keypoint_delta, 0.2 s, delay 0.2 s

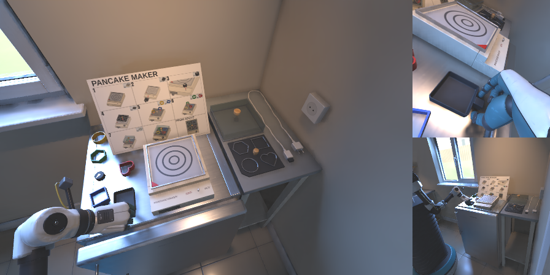R -263 634 202, -6 98 19, 95 0 30, 18, tips 15 24 125, 15 70 126, 6 44 74, -10 40 66, -21 39 60. Base. Camera 1503, 0 77 64, 100 0 0

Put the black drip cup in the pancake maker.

R501499500508501502490501497t501507500i500495500m500500500l500500500 B500500500
